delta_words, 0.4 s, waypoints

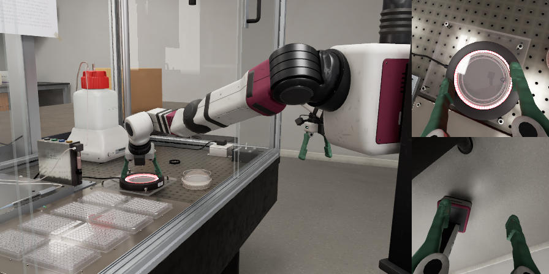R 398 318 1341, 0 100 0, 94 0 35, 100. L -209 353 1210, -6 85 53, 99 0 11, 100. Camera 391, 0 19 98, 100 -1 0

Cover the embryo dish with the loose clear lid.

R right 0 L up 12 tipaway 0
